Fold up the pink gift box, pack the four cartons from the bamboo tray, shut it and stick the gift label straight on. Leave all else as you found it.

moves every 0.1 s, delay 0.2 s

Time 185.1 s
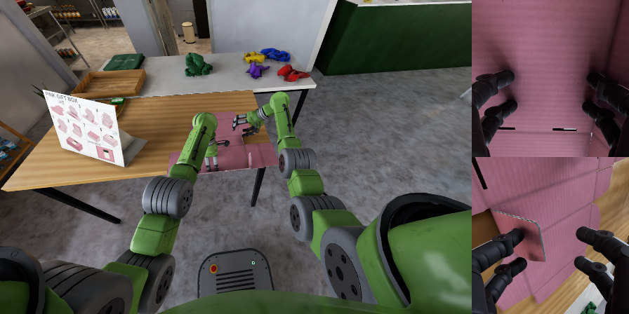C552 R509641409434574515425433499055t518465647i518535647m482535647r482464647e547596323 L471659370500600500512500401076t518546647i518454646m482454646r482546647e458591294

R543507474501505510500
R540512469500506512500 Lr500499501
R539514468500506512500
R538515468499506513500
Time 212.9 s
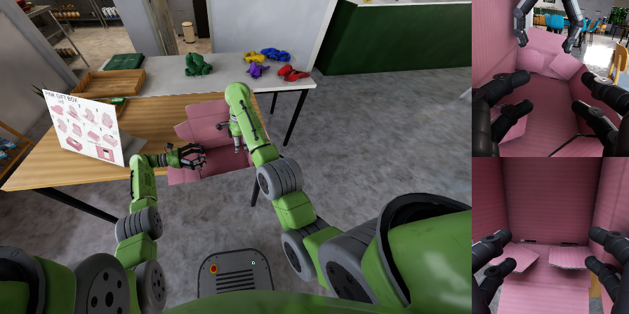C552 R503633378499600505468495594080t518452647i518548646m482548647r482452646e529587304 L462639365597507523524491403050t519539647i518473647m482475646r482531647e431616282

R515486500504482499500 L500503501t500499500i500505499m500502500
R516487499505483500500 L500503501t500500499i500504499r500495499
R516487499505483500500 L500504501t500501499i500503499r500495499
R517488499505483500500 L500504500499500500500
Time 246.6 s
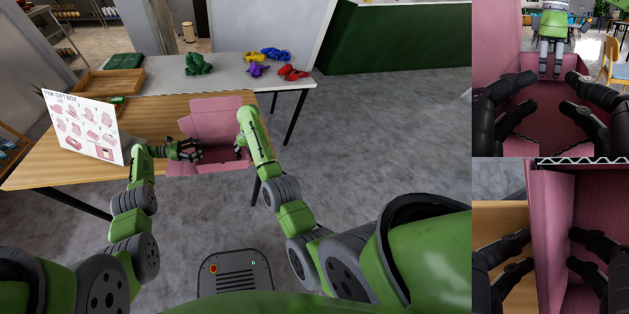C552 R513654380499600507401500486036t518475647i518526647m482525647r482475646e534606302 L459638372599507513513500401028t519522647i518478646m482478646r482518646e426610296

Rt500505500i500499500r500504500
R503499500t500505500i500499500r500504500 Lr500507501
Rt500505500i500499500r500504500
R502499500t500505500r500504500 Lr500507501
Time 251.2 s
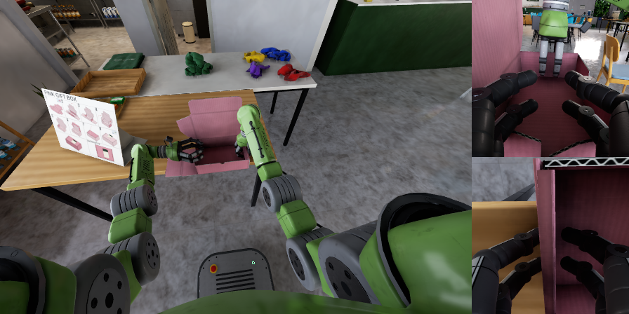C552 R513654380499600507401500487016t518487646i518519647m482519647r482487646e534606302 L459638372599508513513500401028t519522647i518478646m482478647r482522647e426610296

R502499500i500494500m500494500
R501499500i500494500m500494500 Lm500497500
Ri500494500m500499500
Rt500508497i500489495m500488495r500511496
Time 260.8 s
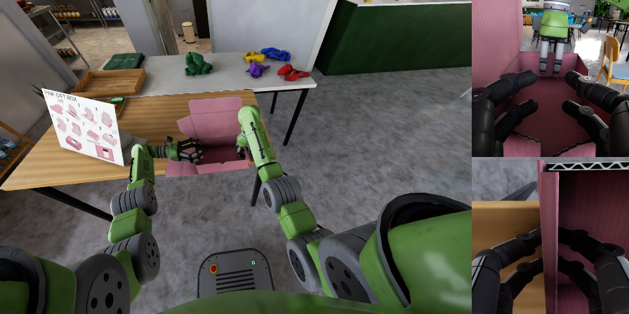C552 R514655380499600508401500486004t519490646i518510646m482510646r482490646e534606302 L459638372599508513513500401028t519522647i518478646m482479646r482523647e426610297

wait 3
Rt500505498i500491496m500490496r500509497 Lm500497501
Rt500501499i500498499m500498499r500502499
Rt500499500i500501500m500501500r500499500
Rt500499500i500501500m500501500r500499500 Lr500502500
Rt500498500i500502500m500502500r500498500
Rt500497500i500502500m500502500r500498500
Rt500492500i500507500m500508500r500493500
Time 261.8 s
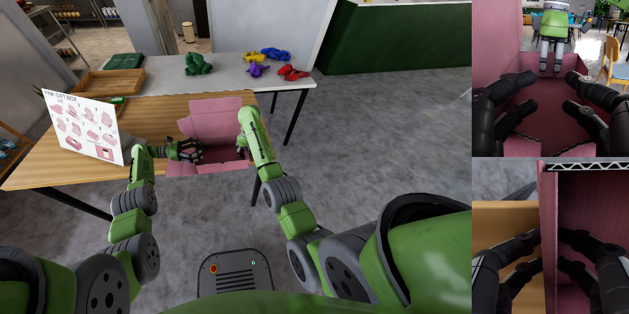C552 R514655380499600508401500486008t519488646i518512647m482512647r482488646e534606302 L459638372599508513513500401028t519522647i518478646m482478647r482522646e426610296

Rt500488500i500513500m500513500r500487500
Rt500484500i500517500m500517500r500483500
Rt500484500i500517500m500517500r500483500 Lr500503501
Ri500512500
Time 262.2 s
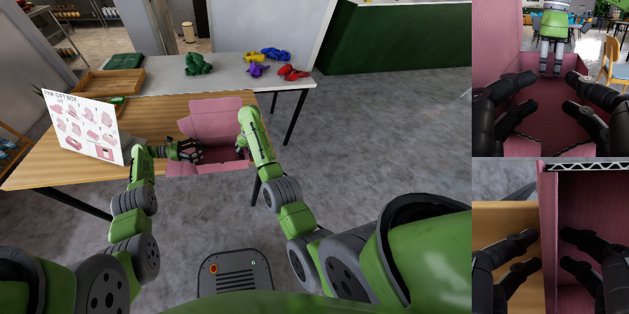C552 R514655380499600508401500486026t519478646i518521647m482521647r482479646e534606302 L459638372599508513513500401028t519522647i518478646m482478647r482522646e426610296

Rr500493500
hold
hold
hold
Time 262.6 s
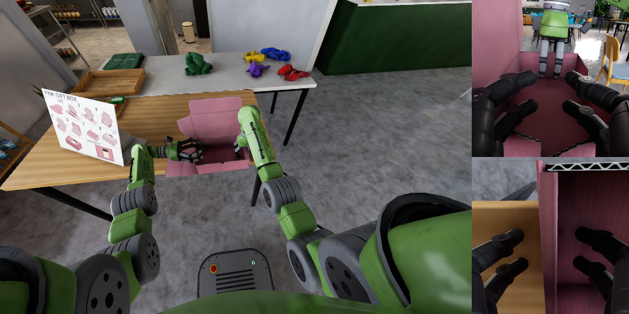C552 R514655380499600508401500486054t519465646i518535647m482535647r482465646e534606302 L459638372599508513513500401028t519522647i518478646m482478647r482522647e426610296

hold
R501497500
R502488500499500500500 Lm500498500r500502500
R502477500
R501464500
R501456499
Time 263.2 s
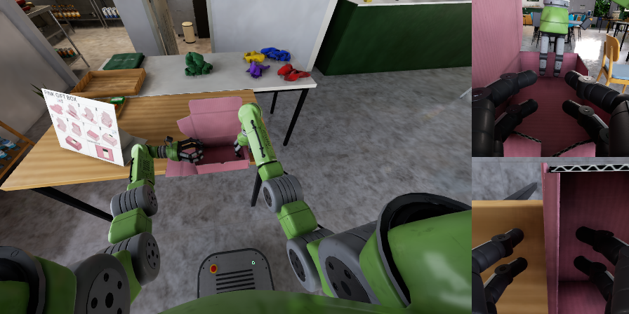C552 R514651380499600507401500486054t519465646i518535647m482535647r482465646e534605302 L459638372599508513513500401028t519522647i518478646m482478647r482522647e426610296

R503451500
R509454499501500502500
R523461498503500506500 Lm500497500
R536470496504500510500
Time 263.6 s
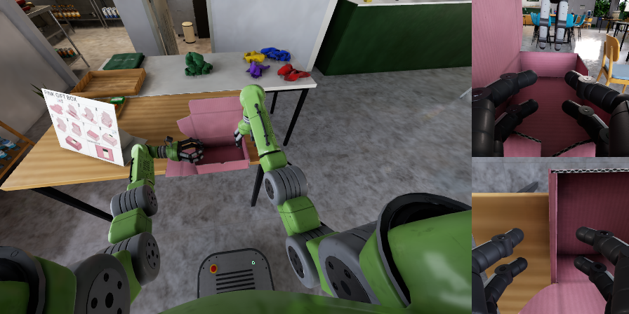C552 R515632380498600508401499486054t519465646i518535647m482535647r482465646e534595304 L459638372599508513513500401028t519522647i518478646m482478646r482522647e426610296

R543474496505500512500
R543477497505500512500 Lm500497501
R539480497505499510500
R532483497504499508500e519499494 Lr500503500
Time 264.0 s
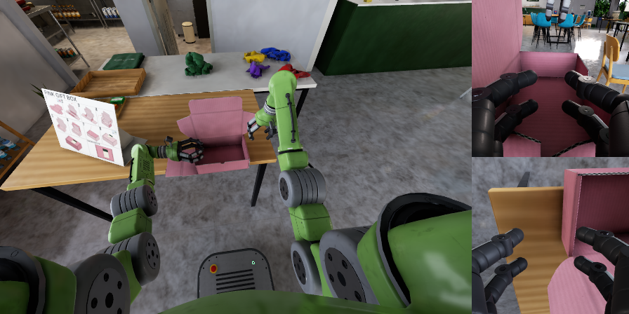C552 R530619378484597515402486486054t519465646i518535647m482535647r482465646e543590300 L459638372599508513513500401028t519522647i518478646m482478646r482522647e426610296

R525487498503500507500e515501498
R517491499502500505500e511503501 Le500503500
R508495499
R502499500
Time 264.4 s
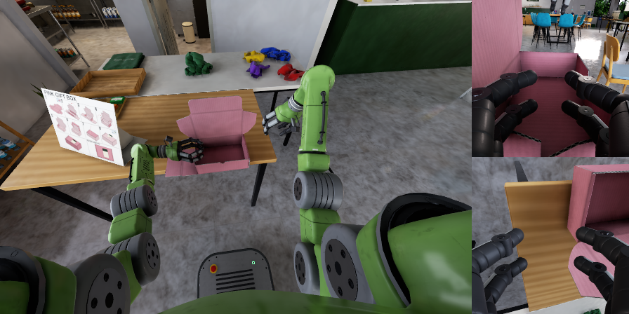C552 R542612377472594521405475484054t519465646i518535647m482535647r482465646e551589297 L459638372599508513513500401028t519522647i518478646m482478647r482521646e426610296

Lr500504501
hold
hold
hold
R499500500
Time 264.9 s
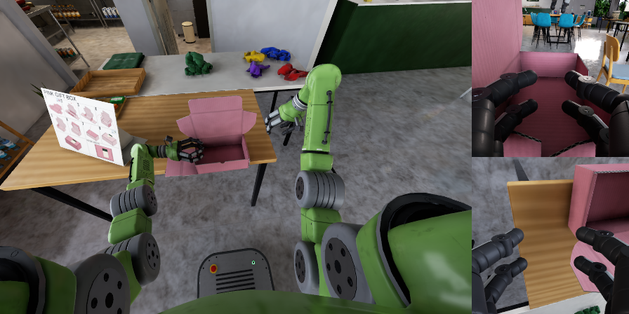C552 R543611377471593521405474484054t519465646i518535647m482535647r482465646e553589297 L459638372599508513513500401028t519522647i518478646m482478647r482522647e426609296

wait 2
R506509490500501507500
R512519481500503514500
R516524476500504518500
R516525476500503518500 Lr500503500
R514530477500503517500 Lm500498500
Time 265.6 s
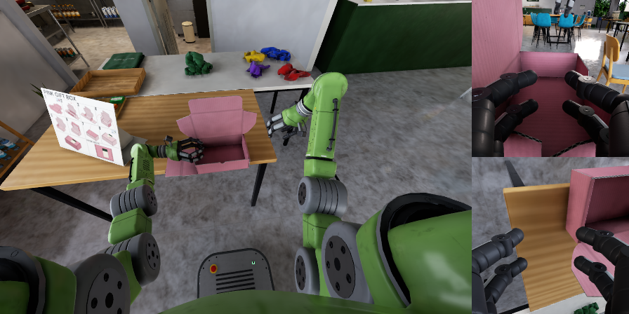C552 R546615373462590522407465486054t519465646i518535647m482535647r482465646e555593292 L459638372599508513513500401028t519522647i518478646m482478647r482522647e426609296

R510536480500502515500
R503541488500501509500
R496542497500501504500
R492543501
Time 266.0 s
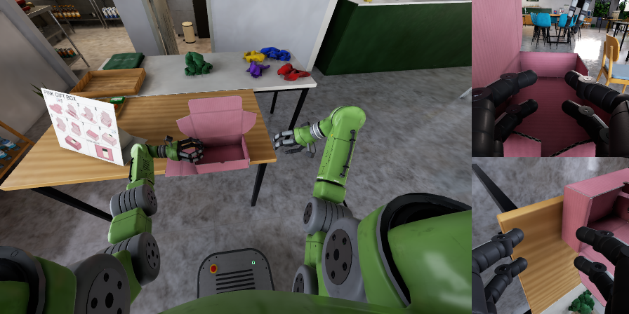C552 R551627364442578525419443489054t519465646i518535647m482535647r482465646e558603281 L459638372599508513513500401028t519522647i518478646m482478647r482522646e426609297

R491542502
R488537501
R484531499
R480525497
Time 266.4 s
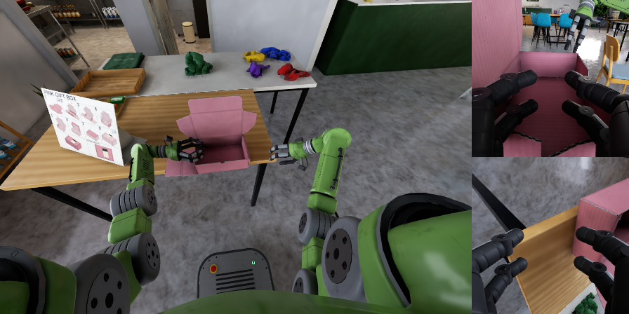C552 R548645363439575525421440490054t519465646i518535647m482535647r482465646e557612278 L459638372599508513513500401028t519522647i518478646m482478647r482522646e426609297

R478519497500500499500
R477510497
R478502497500499497500 Lr500504501
R481492498500498491500
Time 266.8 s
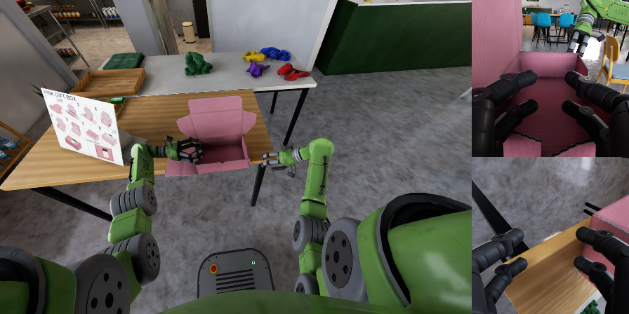C552 R540657363440576525420440490054t519465646i518535647m482535647r482465646e553618274 L459638372599508513513500401028t519522647i518478646m482478647r482522646e426609297

R485484501500496486500
R490482506502492486500 Lm500497500
R495484510504488488500
R498485512505486490500
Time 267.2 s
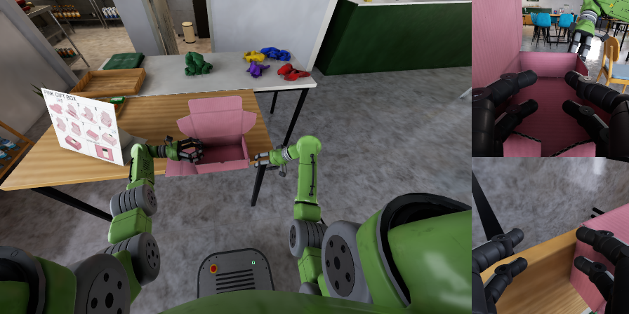C552 R532654362449583523414450487054t519465646i518535647m482535647r482465646e550617273 L459638372599508513513500401028t519522647i518478646m482478647r482522647e426609297

R499485513505486491500
R498486515505488491500 Lm500497501r500503500
R495486517504490492500
R492487518502496496500
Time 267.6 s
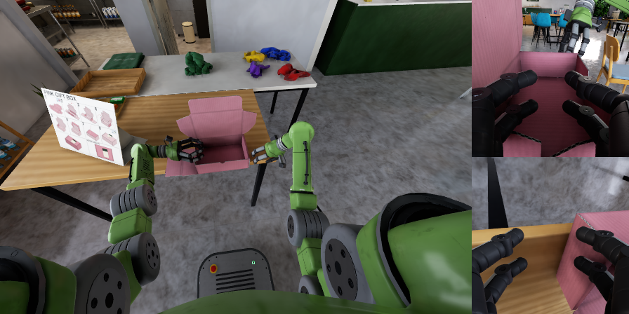C552 R531648367459589520412466468054t519465646i518535647m482535647r482465646e549613280 L459638372599508513513500401028t519522647i518478646m482478646r482522647e426609297

R491488519500502499500
R489489518498506500500
R486488516497508500500
R483487512497510500500
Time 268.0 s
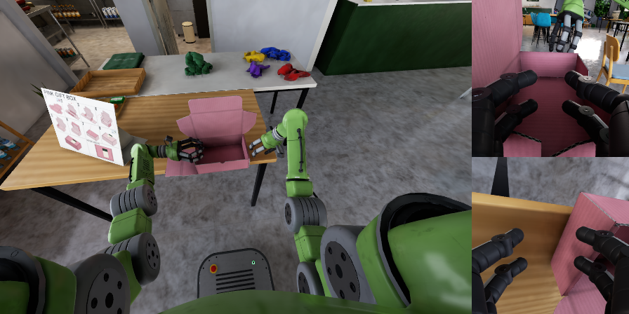C552 R529642374464591520412474461054t519465646i518535647m482535647r482465646e548609289 L459638372599508513513500401028t519522647i518478646m482478647r482522647e426609296

R480487509497512500500
R478490504498510499500
R476493501499506498500
R476498498499503498500
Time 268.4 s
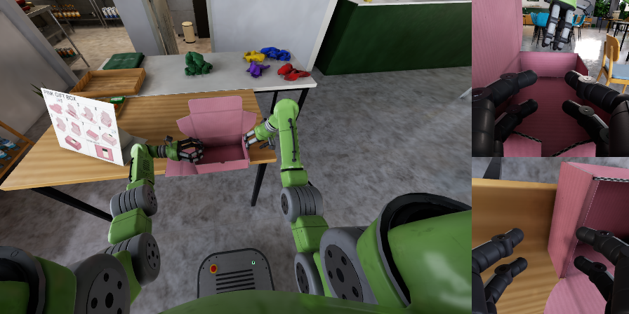C552 R522637380467592521407472475054t519465646i518535647m482535647r482465646e545605294 L459638372599508513513500401028t519522647i518478646m482478647r482522647e426609296

R478504497500501498500
R483512497
R489516498
R495511499
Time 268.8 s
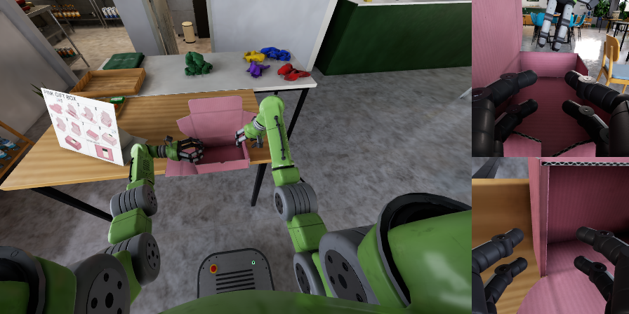C552 R512636380471593521405475481054t519465646i518535647m482535647r482465646e541603295 L459638372599508513513500401028t519522647i518478646m482478647r482522647e426609296

R499504500500500500500
hold
R500500500
R500499500t500502500i500497500m500497500r500502500 Lm500498500
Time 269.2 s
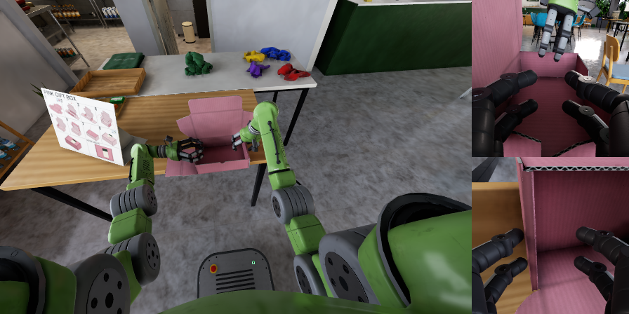C552 R509641380471593522405475481054t519465646i518535647m482535647r482465646e540606294 L459638372599508513513500401028t519522647i518478646m482478647r482522647e426609296

R503492499499501496500t500508500i500495500m500495500r500508500
R506488498497501492500t500510500m500495500r500510500
R504501499496502489500t500504500i500495500m500495500r500505500
R501518501495502488500t500503500i500495500m500495500r500504500
R500527501495502489500t500499500i500498500m500498500r500500501
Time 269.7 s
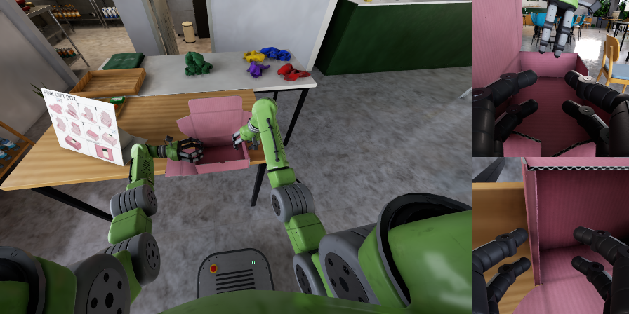C552 R510638379477595520404480482045t519471646i518532647m482531647r482470646e539603295 L459638372599508513513500401028t519522647i518478646m482478646r482522647e426609296

R500526501496502490500t500504500i500495499m500495499r500506499
R501523501497501492500t500501500i500498500m500498500r500502500
R502519501497500494500t500502500i500496499m500495499r500504499
R503514501496500496500i500499500m500499500r500499500 Lr500503500
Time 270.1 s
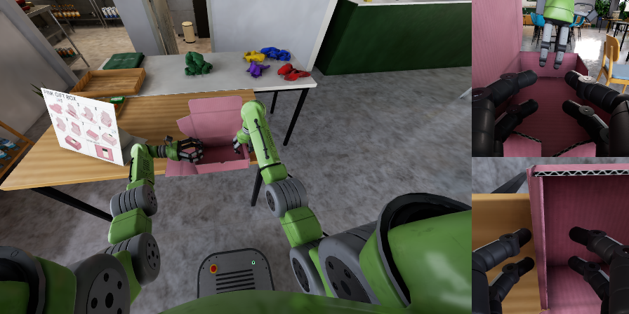C552 R511647379493599513401495486038t519473646i518528647m482528647r482473647e535603298 L459638372599508513513500401028t519522647i518478646m482478646r482522647e426609296

R503509501496500498500
R503505501
Rt500499500 Lm500497501
R501499500
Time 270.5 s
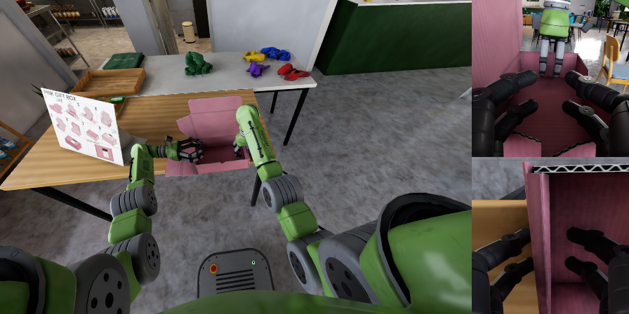C552 R512654380499600508401500486034t519475646i518525646m482524646r482476646e533603302 L459638372599508513513500401028t519522647i518478646m482478646r482522646e426609296

hold
R500499500
hold
Lr500503501
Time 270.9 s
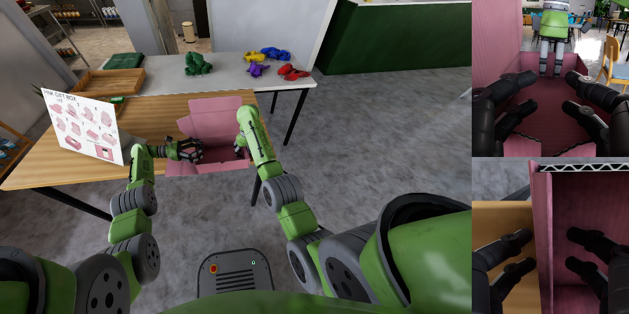C552 R513654380499600507401500486035t519474646i518525646m482525646r482475646e534603302 L459638372599508513513500401028t519522647i518478646m482478647r482522646e426609296

hold
R500497500t500497500i500504500m500504500r500496500
R500483500t500491500i500510500m500510500r500490500 Lm500498500
R500466500t500491500m500510500e499490506 Le500502501
R500453500r500493500e498482508
R503448500500500501500
